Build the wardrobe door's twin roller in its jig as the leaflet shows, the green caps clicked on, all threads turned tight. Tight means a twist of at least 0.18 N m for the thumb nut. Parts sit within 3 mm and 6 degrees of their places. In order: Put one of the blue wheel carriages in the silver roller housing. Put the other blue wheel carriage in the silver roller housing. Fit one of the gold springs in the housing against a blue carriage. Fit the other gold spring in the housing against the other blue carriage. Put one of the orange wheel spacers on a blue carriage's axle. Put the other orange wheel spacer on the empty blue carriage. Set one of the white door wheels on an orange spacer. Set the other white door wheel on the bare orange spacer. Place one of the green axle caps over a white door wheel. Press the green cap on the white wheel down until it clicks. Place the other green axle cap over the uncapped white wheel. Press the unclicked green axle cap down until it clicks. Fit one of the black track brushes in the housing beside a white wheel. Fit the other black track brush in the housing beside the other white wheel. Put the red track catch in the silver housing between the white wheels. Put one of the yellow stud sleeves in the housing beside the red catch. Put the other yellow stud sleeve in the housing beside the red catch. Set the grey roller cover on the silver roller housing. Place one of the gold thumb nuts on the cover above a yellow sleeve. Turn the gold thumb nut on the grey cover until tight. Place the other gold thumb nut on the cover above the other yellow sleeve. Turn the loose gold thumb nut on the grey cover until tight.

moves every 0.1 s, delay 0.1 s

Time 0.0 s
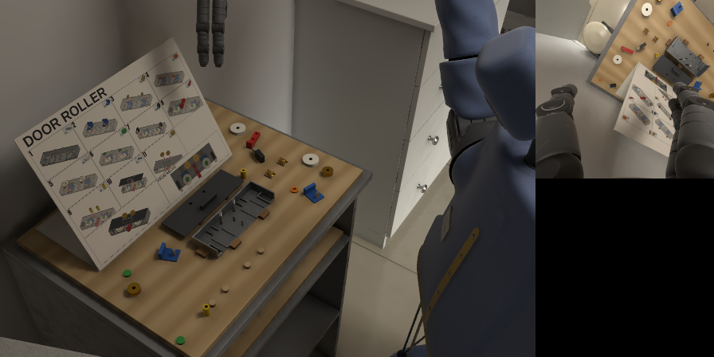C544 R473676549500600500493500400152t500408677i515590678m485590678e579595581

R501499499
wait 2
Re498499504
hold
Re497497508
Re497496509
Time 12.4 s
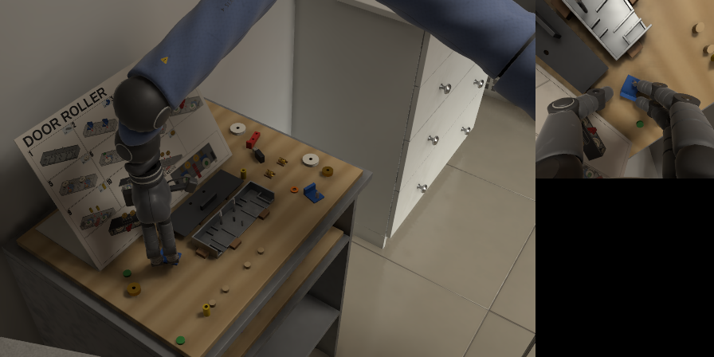C544 R449742461507600498515497401038t500469677i515529678m485530678e521606522

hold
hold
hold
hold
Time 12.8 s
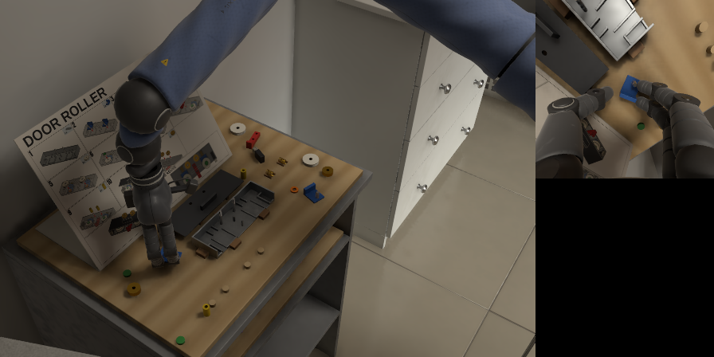C544 R449743461507600498515497401038t500469677i515529678m485530678e521606522

R501495500
R501491500
R501485500
R502482500
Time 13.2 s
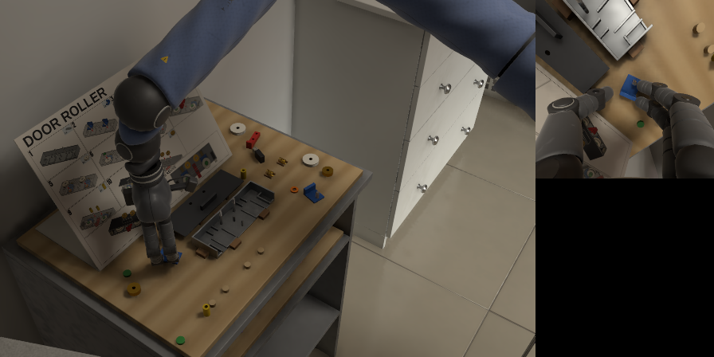C544 R449740461507600498515497401037t500469677i515529678m485530678e522605523

R502484500
R501489499
hold
hold
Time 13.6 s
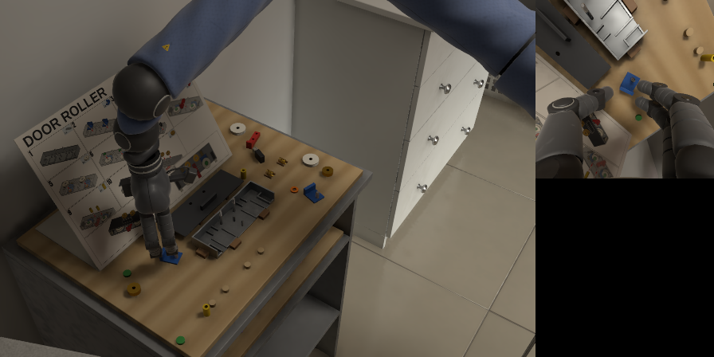C544 R449735460507600498515497401037t500469677i515529678m485530678e523603523

R502498500
hold
hold
hold
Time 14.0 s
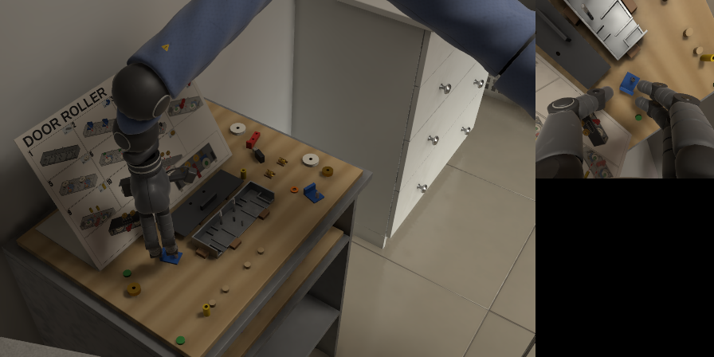C544 R449735461507600498515497401037t500469677i515529678m485530678e523603523

R502502499500503500500
R503506497500506500500
R504511497500506500500
R504514498500505501500
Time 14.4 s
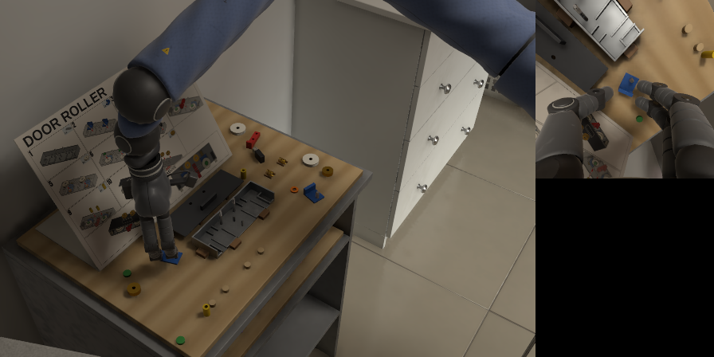C544 R449738460507600498509498400037t500469677i515529678m485530678e522605523

R503512499
R502507499
R501502499
hold
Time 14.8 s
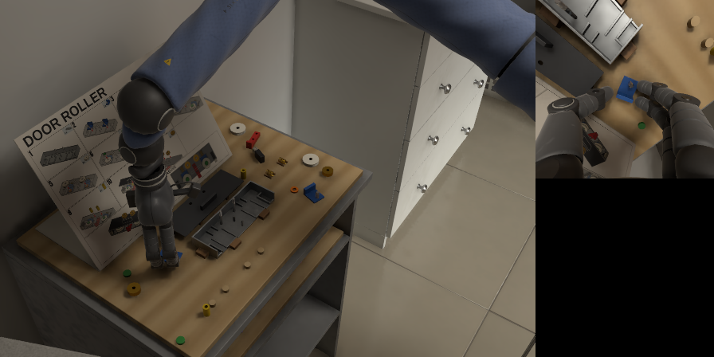C544 R450743459506600498507498400037t500469677i515529678m485530678e521607523

hold
R502497500
hold
R502497500
hold
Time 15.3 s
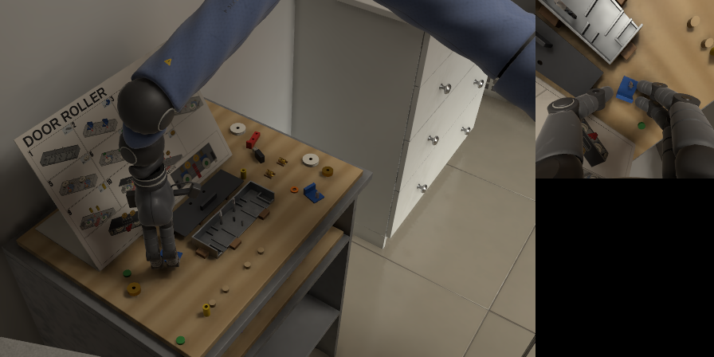C544 R450742459506600498507498400037t500469677i515529678m485530678e522607524

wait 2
R501498500t500505500i500495500m500492500
Rm500490500
Rt500505500i500495500m500495500
Rt500505500i500495500m500495500
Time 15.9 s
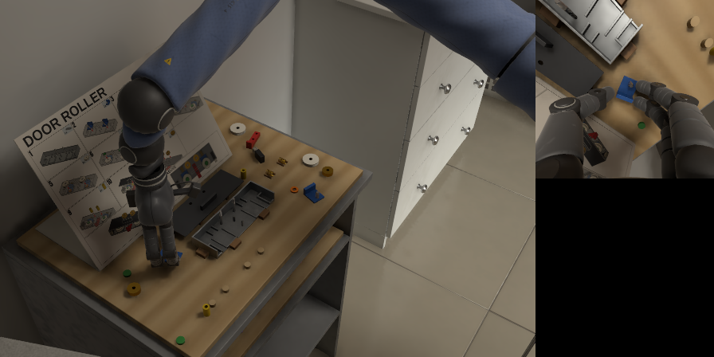C544 R450742459506600498507498400028t500473677i515525678m485523678e522607524

Rt500500499i500495500m500499500
Rt500501500i500499500
Rt500504498i500499499m500496498
Rt500508498i500498499m500494498
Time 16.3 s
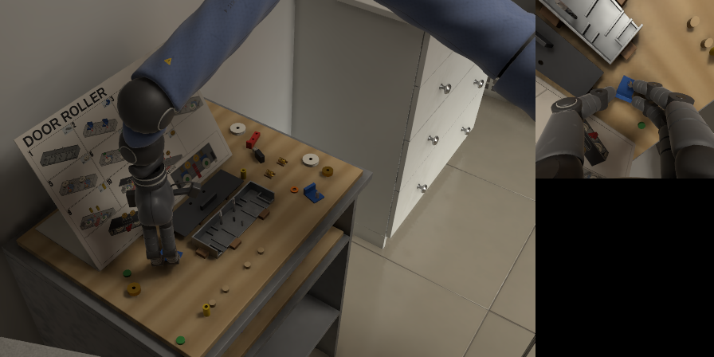C544 R450742459506600498507498400026t500474677i515522678m485522678e522607524

R502497500t500508497i500496498m500494498
R502496500m500494498
R501491500t500507498i500496499m500493498
R501485500
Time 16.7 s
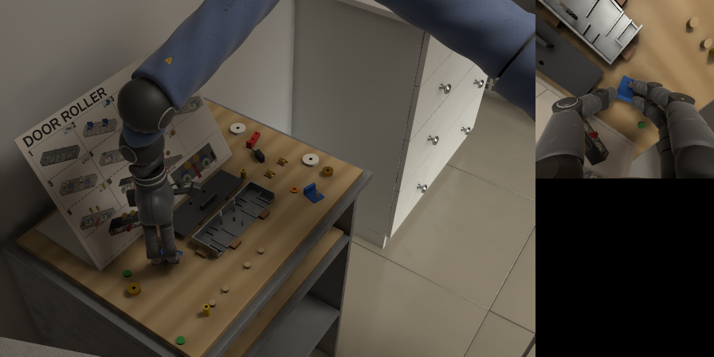C544 R450742459506600498507497400023t500476676i515521677m485522678e522606524

R501483500
R502485500
R502489500
hold
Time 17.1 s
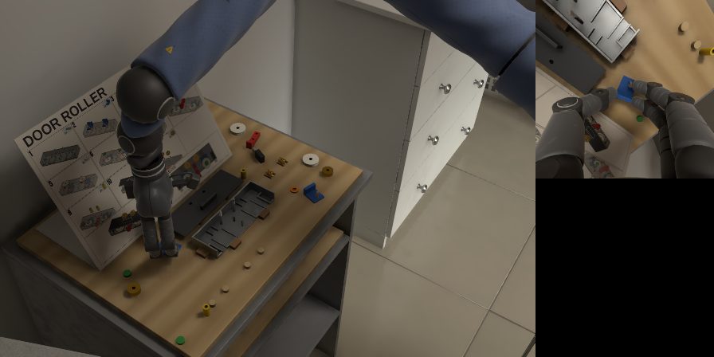C544 R450736459506600498507497400023t500476676i515521677m485522678e523604525

hold
hold
R506493504500501499500
R512489508501503499500e506507512
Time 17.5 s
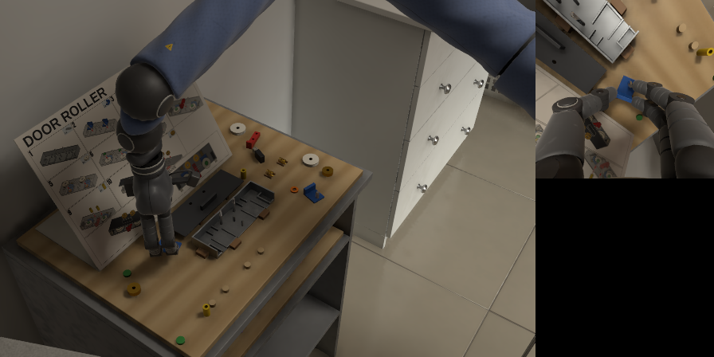C544 R450735460506600498507498400023t500476676i515521677m485522678e524604525

R520487514502505499500e511516522
R525487519502505499500e514518525
R527488521502506498500
R527491520503506498500e515507519
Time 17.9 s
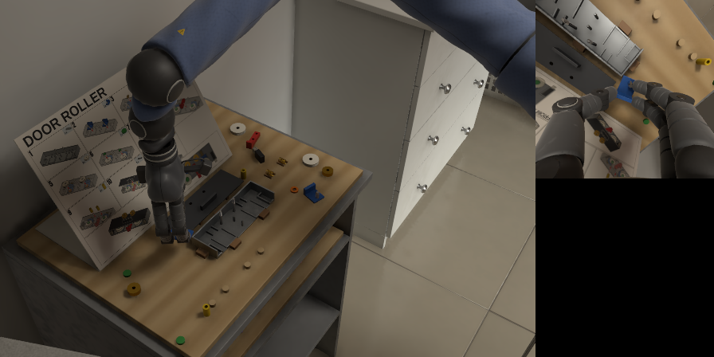C544 R458730467507600499500499400023t500476676i515521677m485522678e531611537

R527495519503506497500e513494511
R527496520503506497500e514479505
R532497525504507498500e519463501
R539500530504508498500e523452497
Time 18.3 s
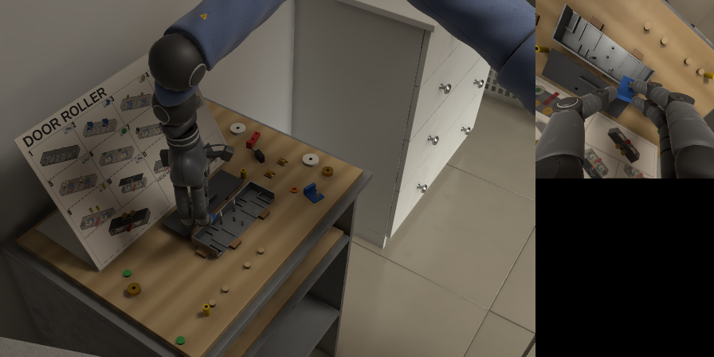C544 R469729475510599502491503400023t500476676i515521677m485522678e539603541

R542504533504509497500e523461500
R541509532504509497500e520481507
R531515524503507498500e512499509
R520518516502505499500
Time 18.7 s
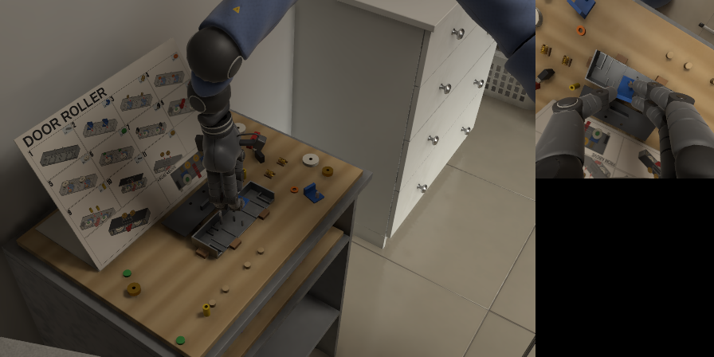C544 R486732489514599506478509403023t500476676i515521677m485522678e549591543

R510515507
R505509502
R502503500
hold
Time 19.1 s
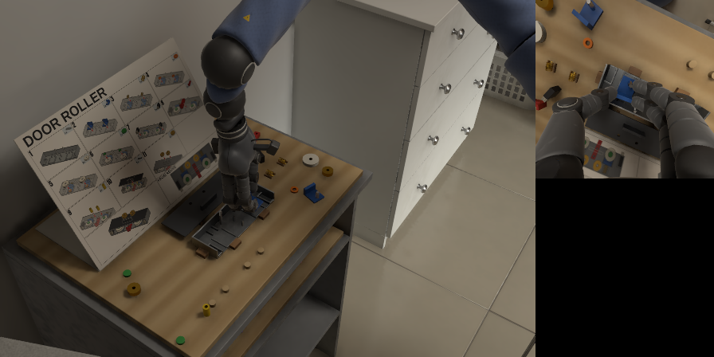C544 R490739492515599507475510404023t500476676i515521677m485522678e548593545

hold
R501500499
R501502499
R501504500499501500500
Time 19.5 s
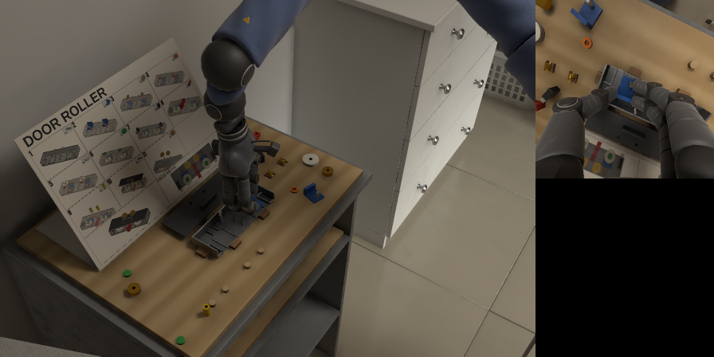C544 R490739492515599507475511404023t500476676i515521677m485522678e548594545

R501505500
R501503499
R501501498498500501500
R502499498497500502500
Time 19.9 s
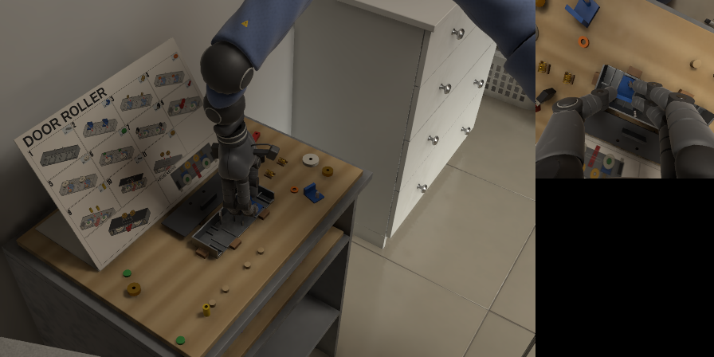C544 R489741492515599505474509404023t500476676i515521677m485522678e548595545

R503499499497500503500
R503499499498500502500
hold
hold
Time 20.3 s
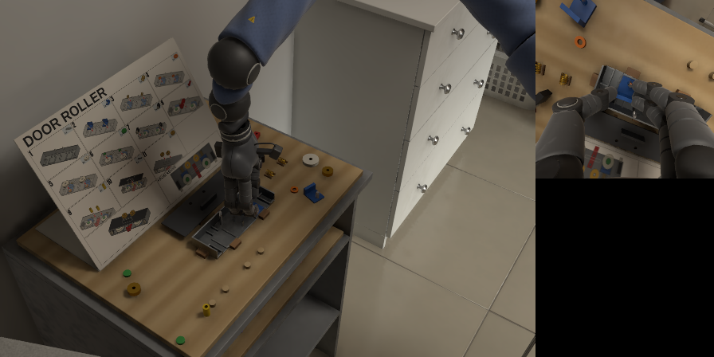C544 R490741491512599502474505404023t500476676i515521677m485522678e551595547

hold
R502499500t500503499i500498499m500496499
Rt500501500i500500501m500499500
Rt500498500i500502500m500502500
Rt500497500i500503500m500503500
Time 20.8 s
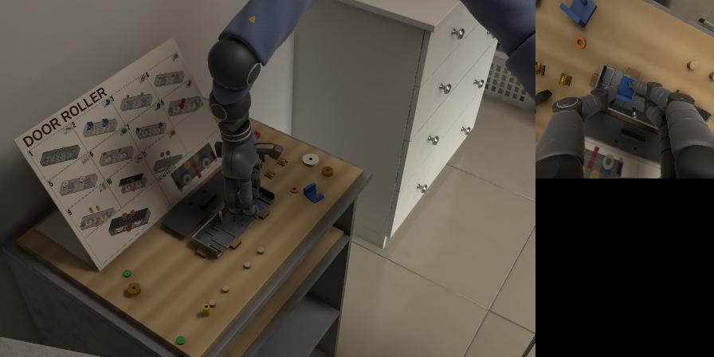C544 R490741491512599502474505404024t500475676i515522678m485522678e551594547

Rt500497500i500504500m500504500
Ri500503500
Rt500498500
Rt500498500
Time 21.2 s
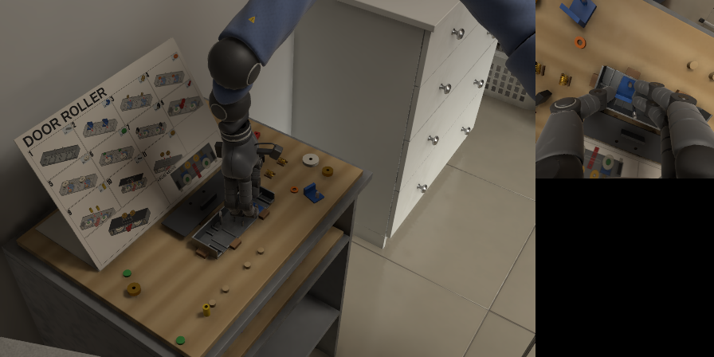C544 R490742491512599502474505404030t500473676i515525678m485526678e551595547

R501497500t500498500
R501493500t500498500
R502487500500497500500t500499500i500501500m500501500
R505481501499493500500t500501500i500502500
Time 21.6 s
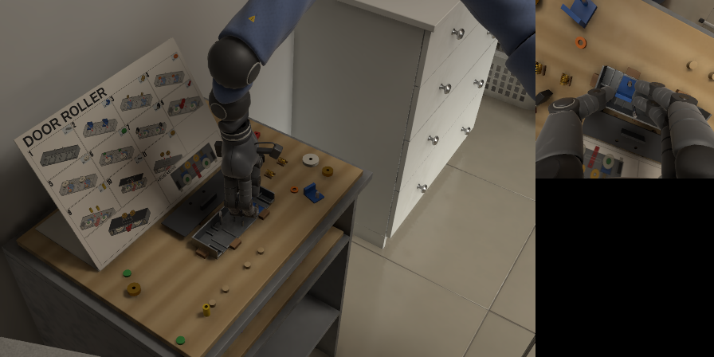C544 R490740491512599502475505403033t500471676i515525678m485526678e552593547

R510479502497485501500t500501500
R516482504496475501500
R519486506495467501500
R521491507495463501500
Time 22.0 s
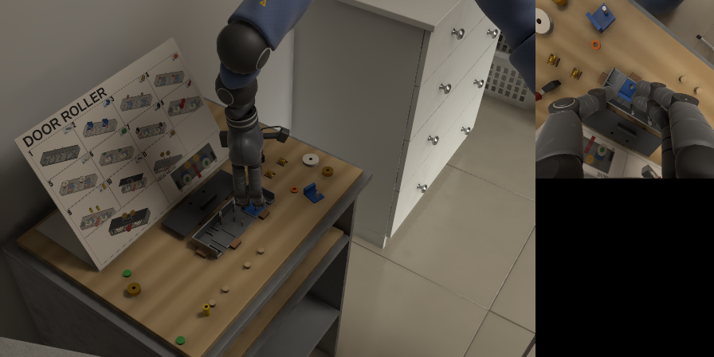C544 R495733493511599501503501400033t500471676i515527678m485527678e559583546

R522494507495462501500e516479497
R522496507495461501500e515480496
R522497507495461502500
R522498507495461502500
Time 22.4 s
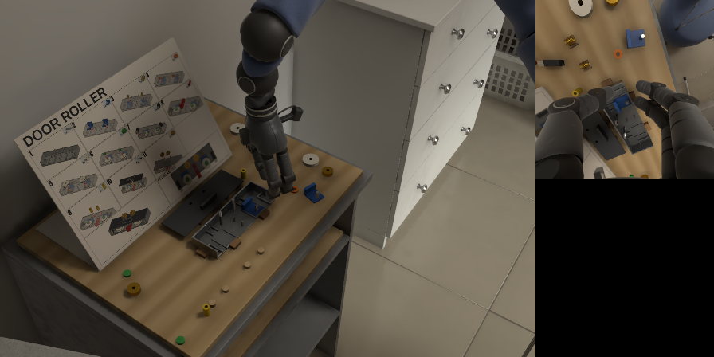C544 R503731496509600499556494418033t500471676i515527678m485527678e567574545

R522498507495461502500
R522499507496461503500
R523500506496460503500
R522500507496461503500
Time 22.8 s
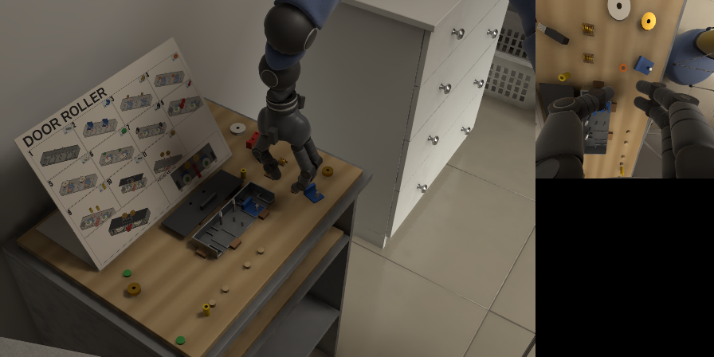C544 R512731499507600497592493463033t500471676i515527678m485527678e575568544

R521503507496462503500
R521506507497463503500
R518507505498469503500
R513506503498479502500
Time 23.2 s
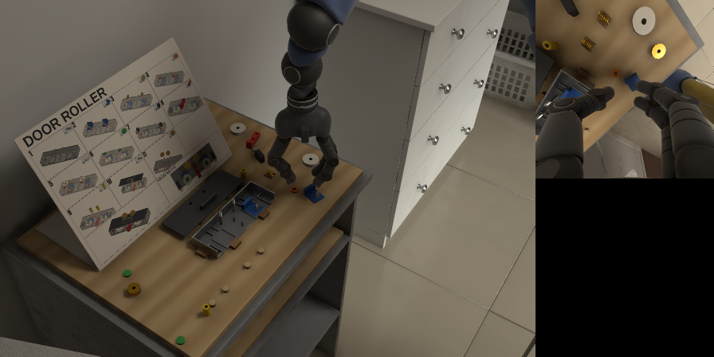C544 R521734502505600495598496518033t500471676i515527678m485527678e580564544

R507504502499488501500
R503501501
R502499500500499500500
hold
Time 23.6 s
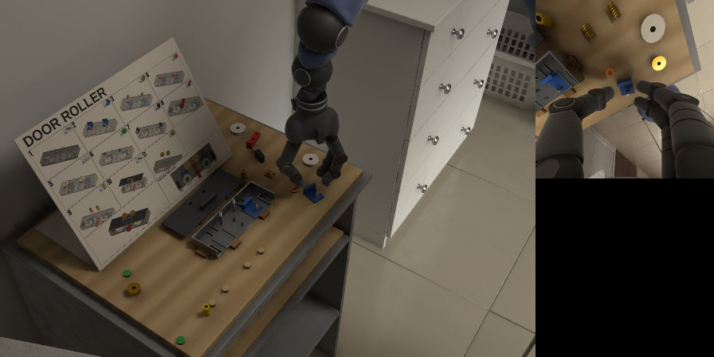C544 R523735503505600495594497533033t500471676i515527678m485527678e580564544

hold
R501502499t500498501i500502501m500502500
R501507499
R501512499t500498500i500502500
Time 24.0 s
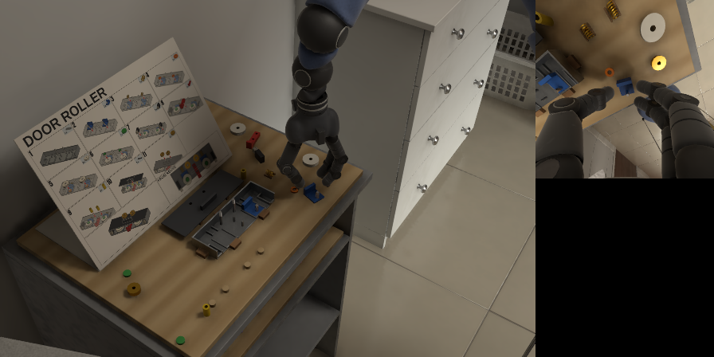C544 R523737503505600495594497533036t500470677i515529678m485528678e579566545

R500514500
R501512500
R501507499
R502502499
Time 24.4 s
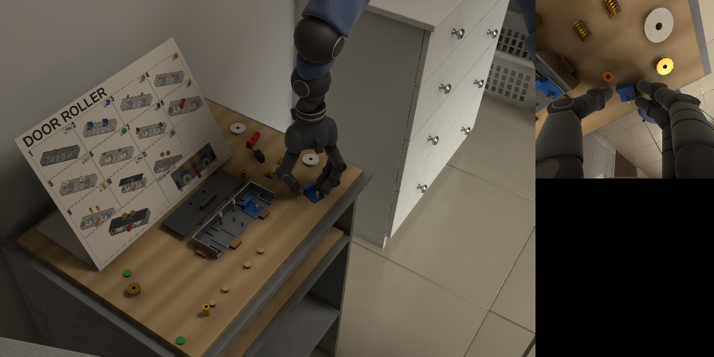C544 R523742503505600495594497533038t500469676i515529678m485529678e575569546

hold
hold
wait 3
R501499500
hold
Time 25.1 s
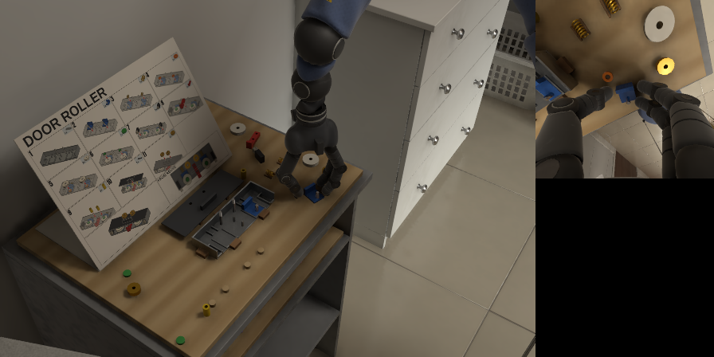C544 R523743503505600495594497533038t500469676i515529678m485529678e575570546

R501499500
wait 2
Rt500508500i500492500m500494500
R501499499t500510500i500490500
Rt500505500i500495500
Rt500501500m500494500
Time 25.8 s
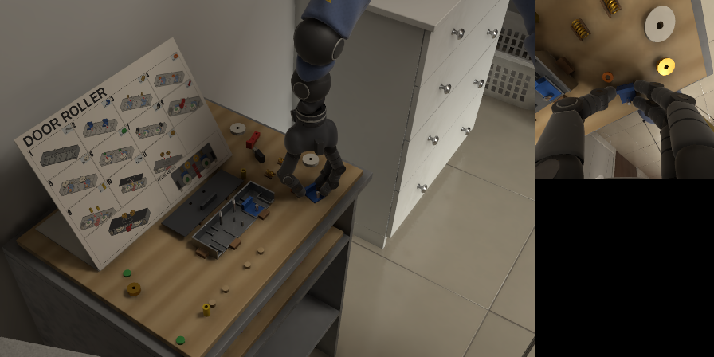C544 R523743503505600495594497533025t500476677i515523678m485524678e575570546

Rt500502499i500498499m500498499
R501499499t500506498i500495498m500498499
Rt500508497i500493498m500497498
Rm500497499
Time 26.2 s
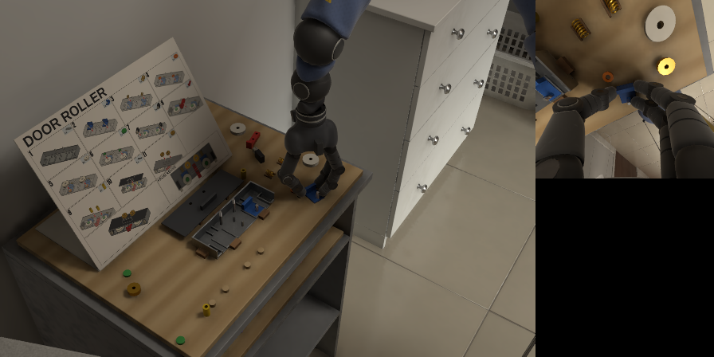C544 R523743502505600495594497533023t500477676i515523678m485522678e575570546

R501497500t500507498i500493498m500496499
R501496500m500497499
R502492500
R502486499
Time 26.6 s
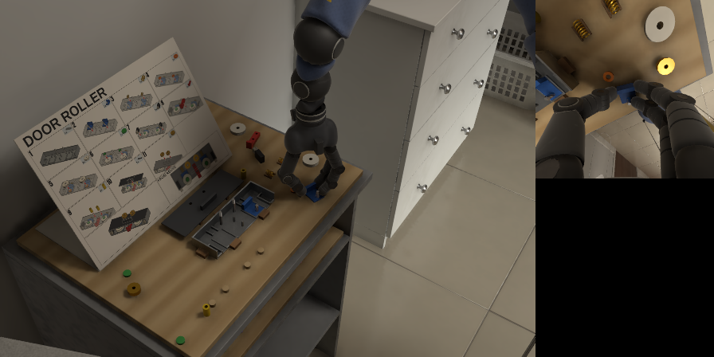C544 R523742503505600495594497533023t500477676i515523678m485522677e576569546

R501483499
R501484500
R501489500
R501495500500501500500
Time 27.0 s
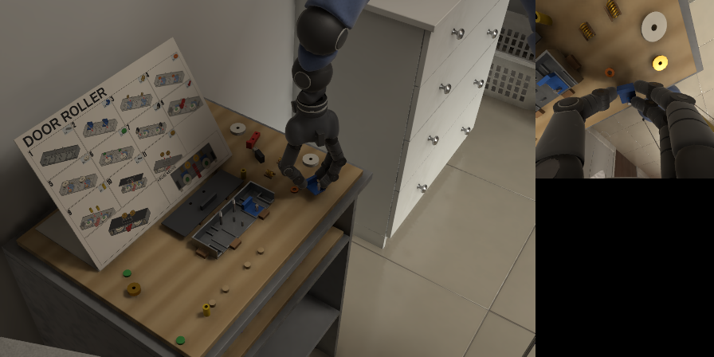C544 R523736502504600495594498533023t500477676i515523678m485522677e580565545

hold
hold
hold
R495493496500499501500e496499497
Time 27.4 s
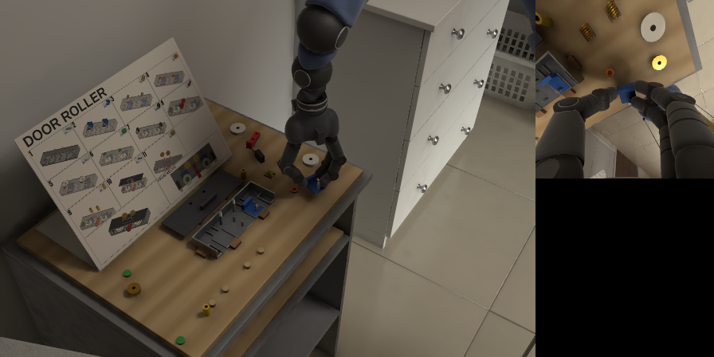C544 R523736502505600495595497532023t500477676i515523678m485522677e580565545

R488488491499497501500
R475485483499495501500
R463485476498493502500
R455488470497491502500
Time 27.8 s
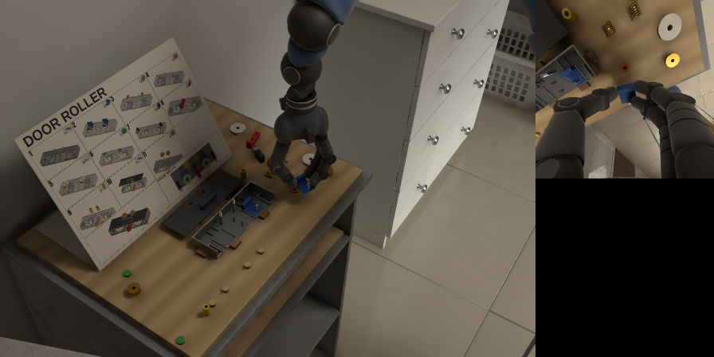C544 R513731496503600493592500538023t500477676i515523678m485522677e576565543

R451492468497490503500
R449497467497491503500
R450501467497491503500e462524494
R452506469497491503500e461526493
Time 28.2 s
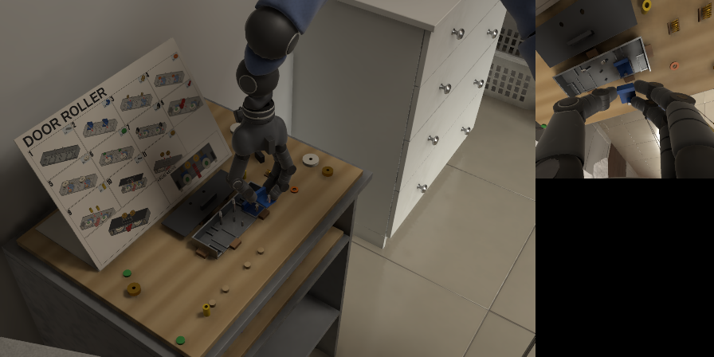C544 R491729482501599489586504551023t500477676i515523678m485522677e561573540

R456511471497491504500e463529494
R468516479497494503500
R481518487498496502500
R492514494499498502500
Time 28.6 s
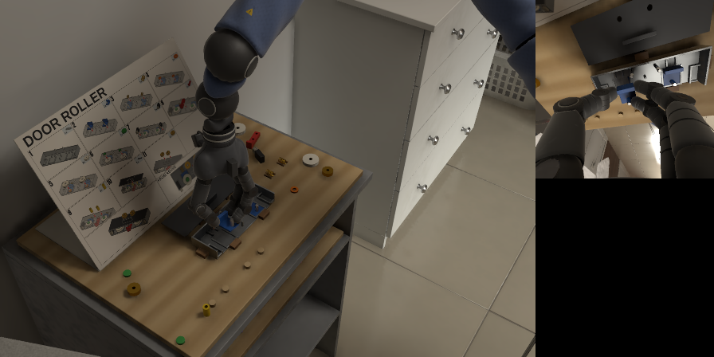C544 R476736472500599486580508559023t500477676i515523678m485522677e547584537

R499508498
R501502500t500505498m500498500
Rt500506498
R501499500t500504499i500494498m500499500
